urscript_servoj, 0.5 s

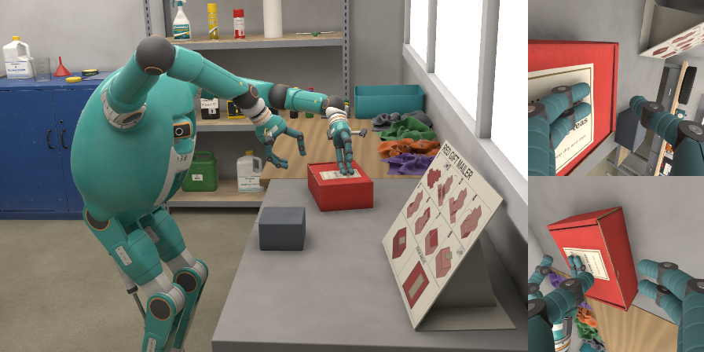R joints 143 71 -124 121 82 -31 -110, 533 -116 959, 45 36 -82, -84 -14 -52, 45, tips 0 -31 145, 12 30 146, -12 30 146. L joints 89 41 -56 71 -81 42 -33, 680 -31 923, 34 -76 -56, 20 -52 83, 40, tips 0 23 145, 12 -34 149, -12 -34 148. Torso joints 418. Base. Camera 1006 -1810 1463, -30 90 -30, 95 30 -4
servoj([2.4975, 1.2409, -2.1680, 2.1088, 1.4231, -0.5364, -1.9266]) # right
rq_move(165) # right
set_thumb([0.000, -0.031, 0.145]) # right
set_index([0.012, 0.030, 0.146]) # right
set_middle([-0.012, 0.030, 0.146]) # right
servoj([1.5531, 0.7224, -0.9793, 1.2403, -1.4055, 0.7363, -0.5759]) # left
rq_move(175) # left
set_thumb([0.000, 0.023, 0.145]) # left
set_index([0.012, -0.034, 0.149]) # left
set_middle([-0.012, -0.034, 0.148]) # left
set_torso([0.418])
set_base([0.000, 0.000, 0.0000])

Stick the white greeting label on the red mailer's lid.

servoj([2.4966, 1.2385, -2.1730, 2.1011, 1.4399, -0.5323, -1.9440]) # right
rq_move(163) # right
servoj([1.5108, 0.7311, -1.0129, 1.3220, -1.4631, 0.6714, -0.5053]) # left
rq_move(180) # left
set_index([0.012, -0.031, 0.148]) # left
set_middle([-0.012, -0.031, 0.148]) # left
set_base([0.000, 0.000, 0.0006])
